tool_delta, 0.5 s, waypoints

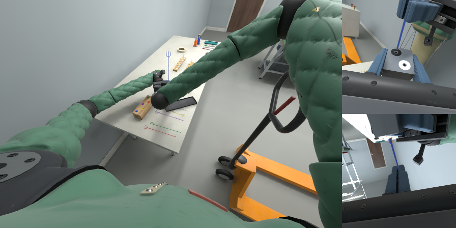R -15 425 578, 17 23 96, -99 5 16, 2. L -22 503 562, 44 2 -90, -89 -12 -44, 48. Camera 670, 0 78 62, 100 0 0

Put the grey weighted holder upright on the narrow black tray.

R513500500500500500499 L501500499500500500488
